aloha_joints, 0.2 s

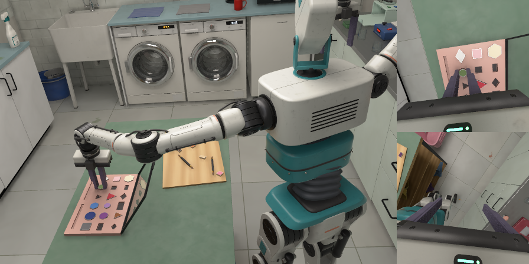R joints -2 131 36 106 -41 102 -144, 315 -307 392, 0 0 -100, 0 -100 0, 128. L joints 44 82 -51 55 91 -78 -55, 366 713 28, 8 1 -100, -42 -91 -4, 22. Torso joints 397. Base. Camera -816 691 963, 79 -27 -55, -37 -92 -8
[0.769, 1.439, -0.886, 0.953, 1.591, -1.353, -0.960, 0.17, -0.034, 2.280, 0.623, 1.858, -0.709, 1.786, -2.507, 1.00, 0.397, 0.000, 0.000, 0.000]

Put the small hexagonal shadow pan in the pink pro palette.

[0.841, 1.366, -0.880, 0.868, 1.494, -1.442, -0.978, 0.00, -0.034, 2.279, 0.623, 1.858, -0.709, 1.786, -2.507, 1.00, 0.397, 0.000, 0.000, 0.000]
